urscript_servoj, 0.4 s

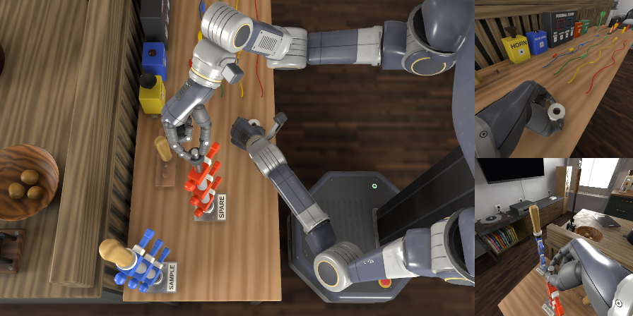R joints 9 74 -28 78 61 -92 37, 556 22 1138, -19 55 -81, 94 35 1, 6, tips 16 32 124, 16 61 125, 6 44 74, -10 40 66, -21 39 60. L joints -8 33 -57 65 40 -37 33, 425 -222 725, -29 -50 -82, -87 50 0, 21, tips 15 -22 124, 15 -72 125, 6 -44 65, -10 -41 58, -21 -40 53. Torso joints 534. Base. Camera 480 329 1920, -1 -35 -94, -100 0 1
servoj([0.1573, 1.2973, -0.4967, 1.3613, 1.0640, -1.6042, 0.6459]) # right
rq_move(240) # right
set_thumb([0.016, 0.032, 0.124]) # right
set_index([0.016, 0.061, 0.125]) # right
set_middle([0.006, 0.044, 0.074]) # right
set_ring([-0.010, 0.040, 0.066]) # right
set_little([-0.021, 0.039, 0.060]) # right
servoj([-0.1312, 0.5803, -1.0035, 1.1272, 0.6979, -0.6401, 0.5784]) # left
rq_move(200) # left
set_thumb([0.015, -0.022, 0.124]) # left
set_index([0.015, -0.072, 0.125]) # left
set_middle([0.006, -0.044, 0.065]) # left
set_ring([-0.010, -0.041, 0.058]) # left
set_little([-0.021, -0.040, 0.053]) # left
set_torso([0.534])
set_base([0.000, 0.000, 0.0000])

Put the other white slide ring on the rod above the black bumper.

servoj([0.1803, 1.1312, -0.5400, 1.4318, 1.0041, -1.5387, 0.5973]) # right
rq_move(235) # right
set_thumb([0.015, 0.032, 0.124]) # right
set_index([0.014, 0.063, 0.126]) # right
servoj([-0.1315, 0.5827, -1.0031, 1.1256, 0.7014, -0.6410, 0.5770]) # left
rq_move(240) # left
set_thumb([0.016, -0.030, 0.123]) # left
set_index([0.015, -0.065, 0.124]) # left
set_middle([0.006, -0.045, 0.064]) # left
set_ring([-0.011, -0.042, 0.058]) # left
set_little([-0.021, -0.041, 0.052]) # left
set_base([0.000, 0.000, -0.0001])
